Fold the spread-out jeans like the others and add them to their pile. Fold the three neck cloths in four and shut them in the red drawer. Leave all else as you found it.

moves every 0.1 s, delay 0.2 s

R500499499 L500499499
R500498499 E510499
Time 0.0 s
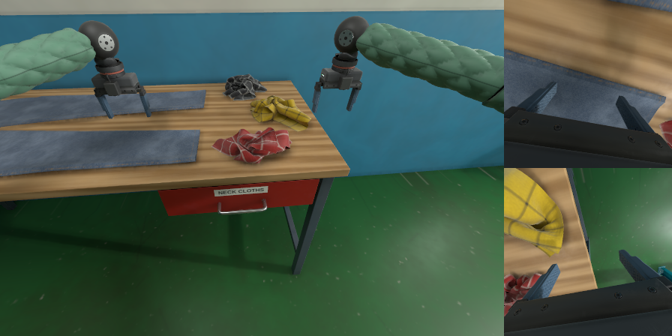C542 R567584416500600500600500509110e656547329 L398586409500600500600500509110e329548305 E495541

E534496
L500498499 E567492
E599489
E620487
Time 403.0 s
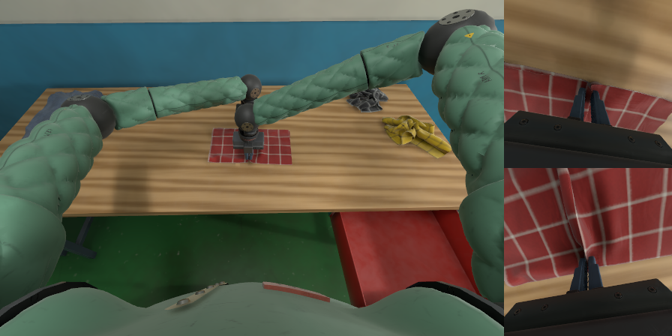C555 R496672381500600503600500497004e603552360 L496672419499600497600500497012e393593351 E500554

R500485499 L501484499e505494504
R500484499 L501484498e504495503
R500486499 L500485498e505497503
R500488499 L500488499e505498502
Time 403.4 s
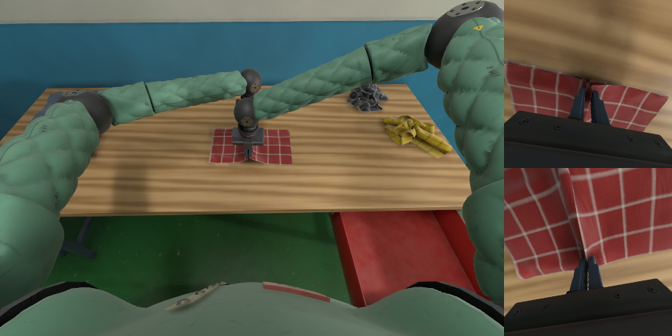C555 R496665381500600503600500497004e603548359 L497666419499600497600500497012e392590352 E500554

L500493499
hold
R500499499
hold
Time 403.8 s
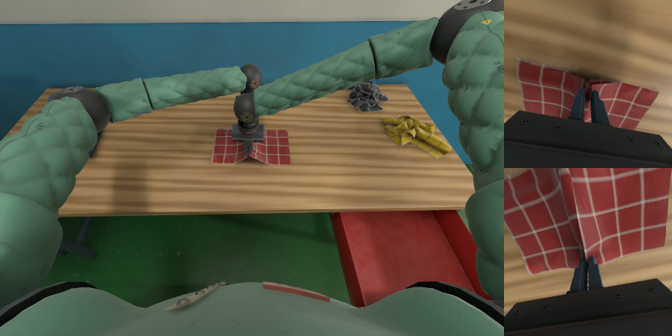C555 R496662382500600503600500497004e604546359 L497662419499600497600500497012e391588353 E500554

R500497499 L500498499
R500492498 L500492499
R500485499 L500485499
R500476499499500500500 L500477499499500500500
R500470499e501488499 L500471499
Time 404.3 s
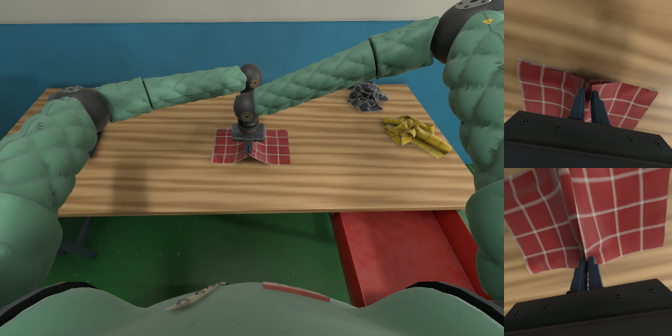C555 R496661381500600503600500497004e605545359 L497661419499600497600500497012e391588352 E500554

R500468499499500500500e503485498 L501468499499500500500
R500468499498499500500e502488498 L501469499
R501470499498498500500e505489497 L501471499499498500500
R503469499499497500500 L502468500499496500500
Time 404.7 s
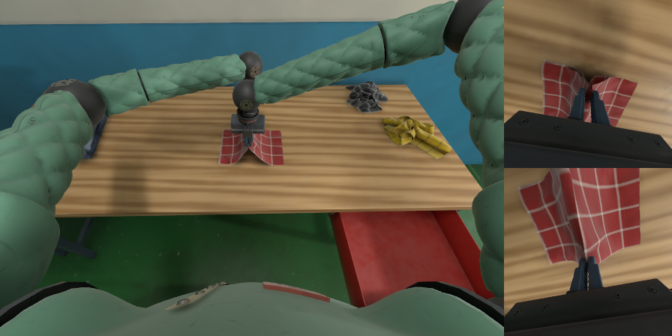C555 R496650382500600502600500497004e607538358 L497650419500600496600500497012e390583354 E500554

R509468498500494500500 L504468498500494500500e506488505
R516466499500491500500 L507467497500491500500e509488506
R523468499500490500500 L510468498500490500500e511490506
R528472499500489500500 L513471497500490500500e513493506
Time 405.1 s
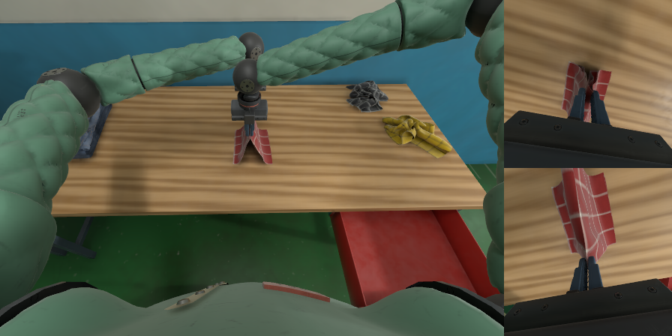C555 R498636381500600500600500503004e611530355 L498637419500600495600500503012e390577355 E500554

R530480499500489500500 L514479497500489500500e515497506
R531487499500489499500 L514487497500488500500e516499506
R531493499500487499500 L515493496500487500500
R531496498499485500500 L515496495500486500500
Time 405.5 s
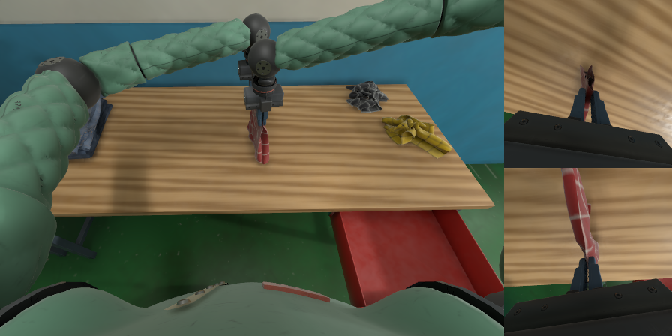C555 R509624382499600501598501519004e622524349 L502625418501600495598500519012e392572357 E500554

R532497498500485500500 L517498492500485499500
R534497498500486499500e523504485 L519497490500485499500
R536498497500485499500e526502482 L521496488501485500500
R537498497500485500500e528506480 L521497487501485500500
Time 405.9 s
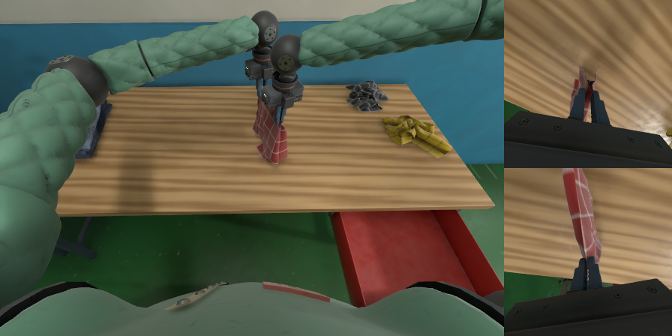C555 R522622381499600500592501539004e635525341 L509624416502600495592500539012e397573358 E500554

R539497497500485500500e529508478 L523498485500485500500
R541498497500485499500e528507477 L525498484500485500500
R543498496500485499500e528507475 L526498483500485500500
R543498496500486500500e528507473 L526498483500486499500
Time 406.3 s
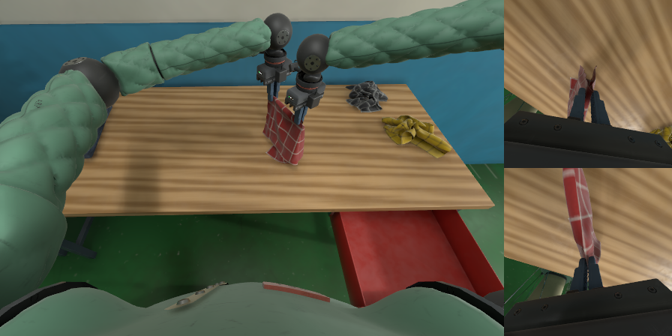C555 R539622381499600500581501559004e648525330 L519623411503600496581500559012e403574360 E500554

R536498497500488500500e520506479 L522498485500488499500
R525499497500492499500 L516499489500492500500
R512498498500496499500 L507499494500496500500
hold
